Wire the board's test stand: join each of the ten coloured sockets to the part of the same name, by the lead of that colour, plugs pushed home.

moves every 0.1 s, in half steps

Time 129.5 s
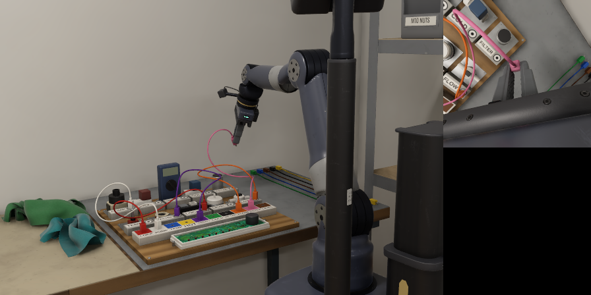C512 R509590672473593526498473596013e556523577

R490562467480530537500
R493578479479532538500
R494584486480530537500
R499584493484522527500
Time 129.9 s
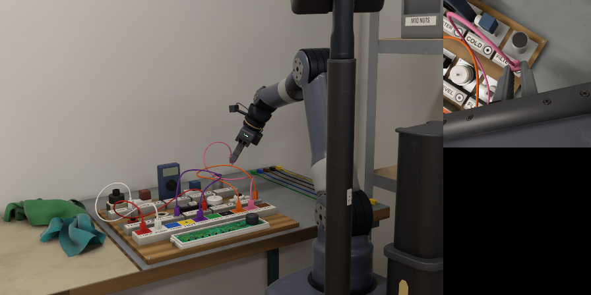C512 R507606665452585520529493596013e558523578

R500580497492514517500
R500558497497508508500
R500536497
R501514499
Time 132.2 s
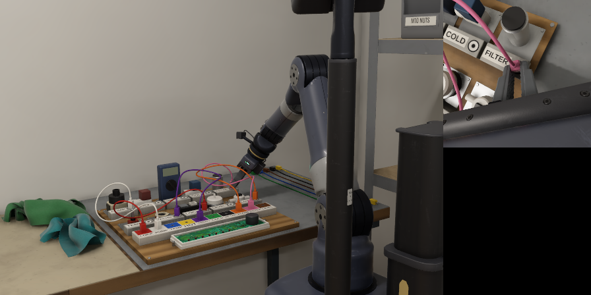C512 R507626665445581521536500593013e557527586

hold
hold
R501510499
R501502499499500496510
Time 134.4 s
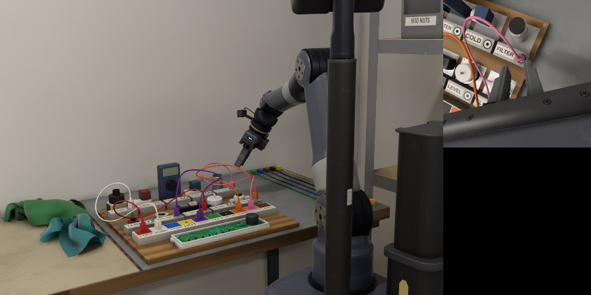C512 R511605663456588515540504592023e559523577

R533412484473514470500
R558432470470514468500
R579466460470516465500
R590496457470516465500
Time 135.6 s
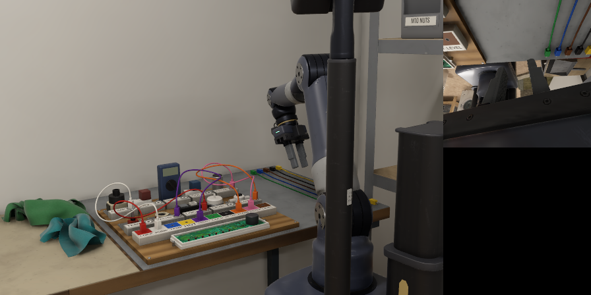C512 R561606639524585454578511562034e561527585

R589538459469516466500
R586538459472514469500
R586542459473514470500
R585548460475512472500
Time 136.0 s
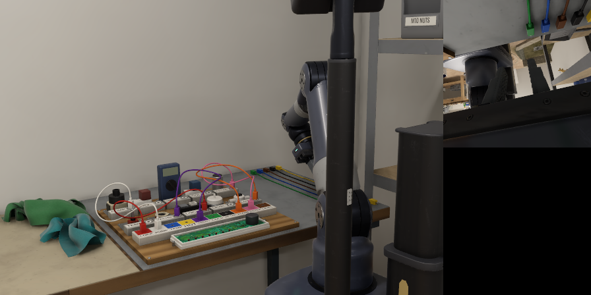C512 R580615630536566434586504551034e564532594

R566552467482508479500
R551556474489506486500
R528544486494502492500
R511530494
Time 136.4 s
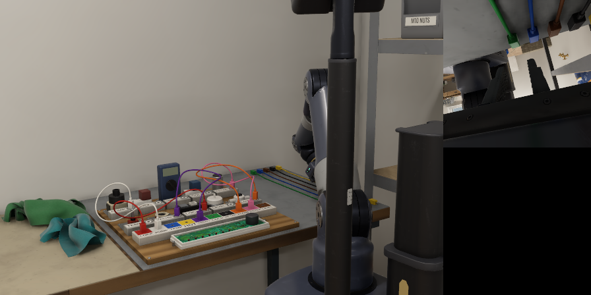C512 R589625626539557428588500548034e568537601

R501514499500500500500
hold
hold
hold
R504512501500498500489
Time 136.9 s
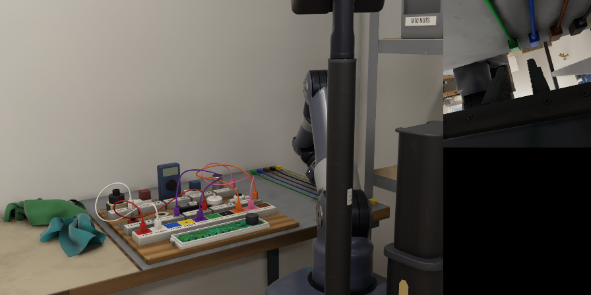C512 R589627626539557428588500548034e568538602

R507524501
R504528501500498500500
R503526500
R500520500
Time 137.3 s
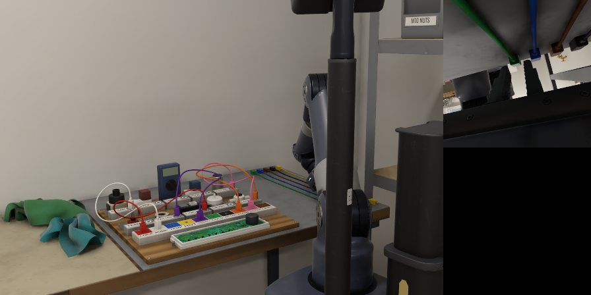C512 R590633626540557428587500549023e568541605

R500514497
R500508497
R501504499
hold
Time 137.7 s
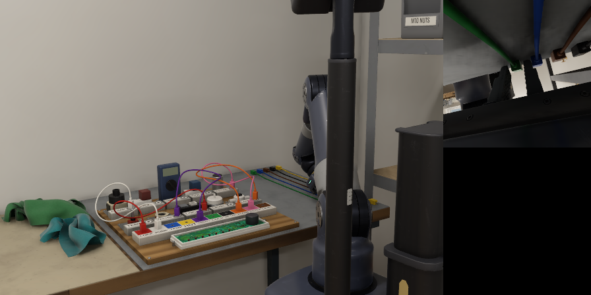C512 R590634626540557428587500549023e568542606

hold
R499498499501500501477
hold
hold
R501500499
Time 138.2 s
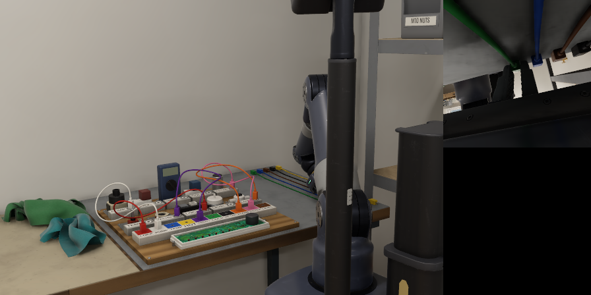C512 R590634626540558429587500549013e568542606

hold
hold
R501480499
R501456499501500499500
R500426497508502500500
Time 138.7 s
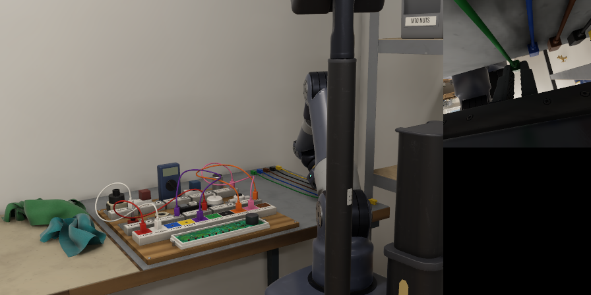C512 R590628626540558429587500549013e568539604

R496404499516506501500
R482396501524508504500
R463404506527510504500
R436420513531512506500
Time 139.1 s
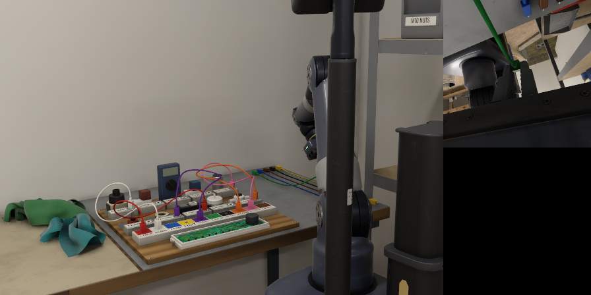C512 R584607628534571439590494542013e568528589

R415436520534512506500
R402452521537514506500
R398464523538514507500
R397472524540514508500
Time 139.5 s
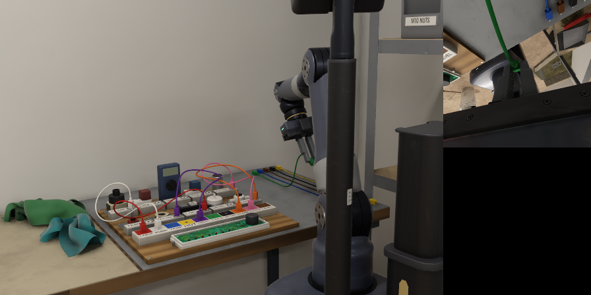C512 R563597633525587459594487531013e563523577

R395476526542514508500
R394478527545516508500
R391478527545516508500
R394480527544516510500
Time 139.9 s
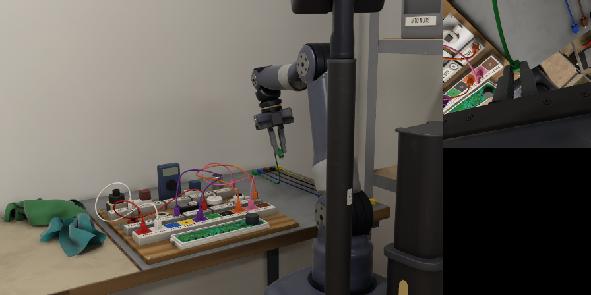C512 R540592639517598487598485515013e560520568

R394478530545516508500
R395478528544514507500
R393478528542514508500
R393480528542514508500
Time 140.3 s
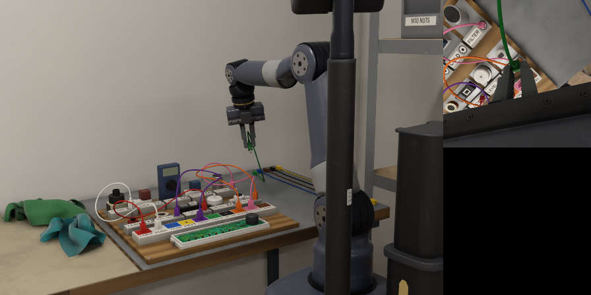C512 R516587645512598517599488500013e556519563

R393484528541514507500
R395490528538514507500
R394498530537512508500
R397514530534510506500
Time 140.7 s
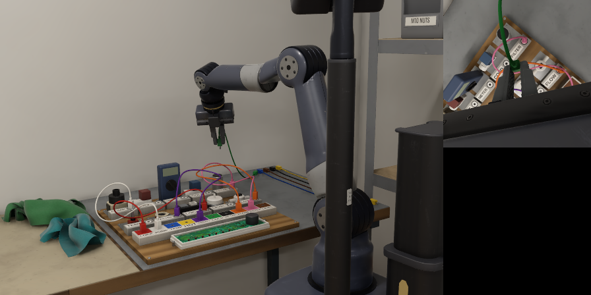C512 R493586651510590542599495487013e548521564

R401532528531510506500
R417558524524508504500
R441578517518506504500
R467592510
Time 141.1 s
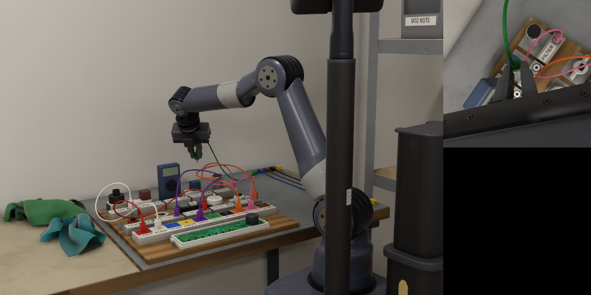C512 R476600655511582556598500481013e535526570

R492594503504500501500
R504590501
R508578500500500500500
R524552496
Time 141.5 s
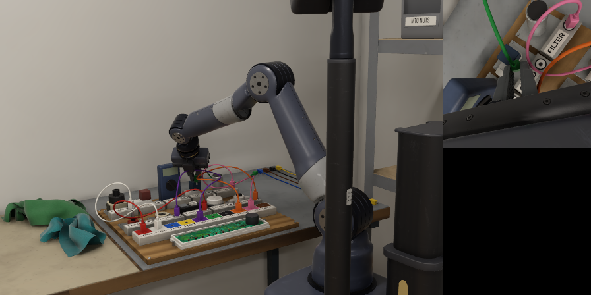C512 R477618655511582556598500481013e530530573

R538522493
R542504491
R537500491
R525500494
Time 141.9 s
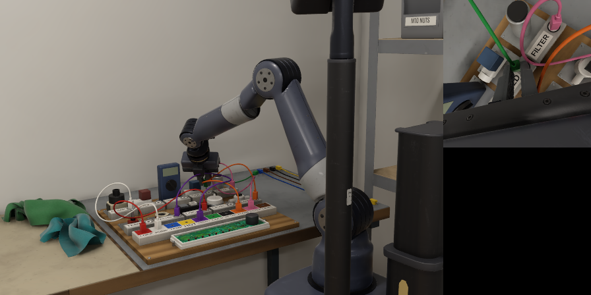C512 R484620654510582556598500482013e533528572

R517498497
hold
hold
hold
R504508499
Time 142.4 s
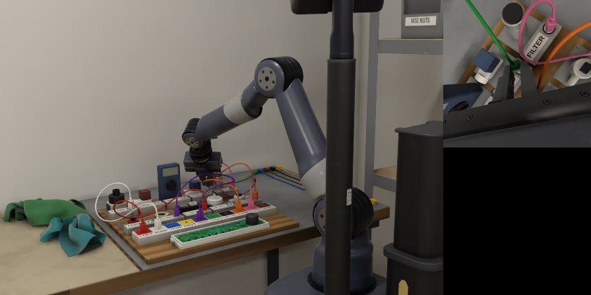C512 R486620653511582556598500481013e535527572

R504516499
R503518497
R501514499
R501514499
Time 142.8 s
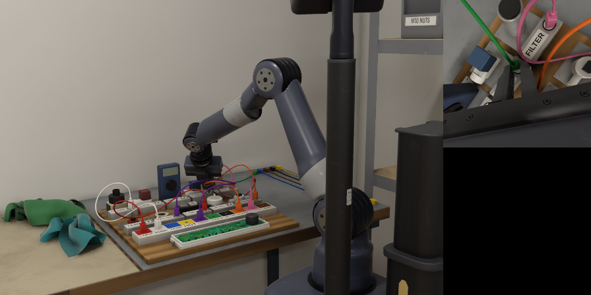C512 R486623653511582556598500481013e534528573

R503514500
R503514500
R503512500499500499500
hold
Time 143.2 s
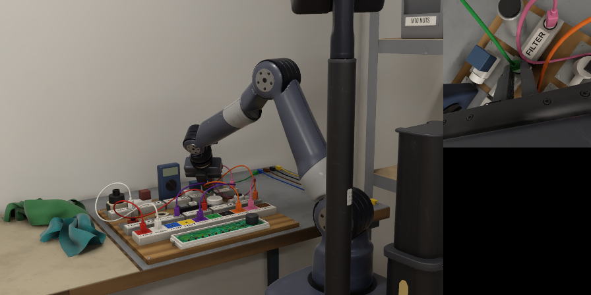C512 R486624653510581558598500482013e533528573

R503510500
hold
R503516500
R501520499
R500524500
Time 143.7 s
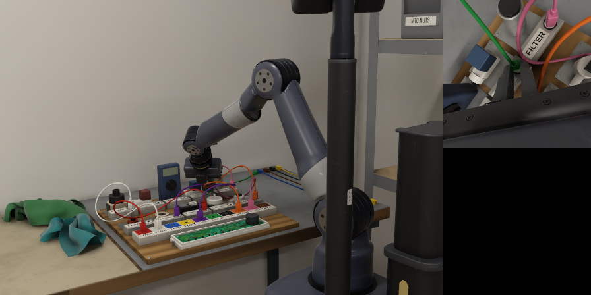C512 R486625653511581558598500481013e533529573

R501528501
hold
hold
R503510500
R503502500496500501510
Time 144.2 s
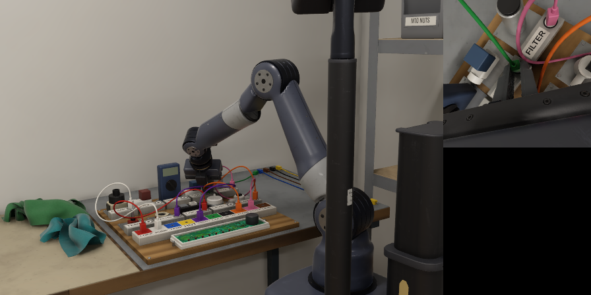C512 R486625653511581558598500481013e532529573

R501500499
hold
hold
R503498500500500500500
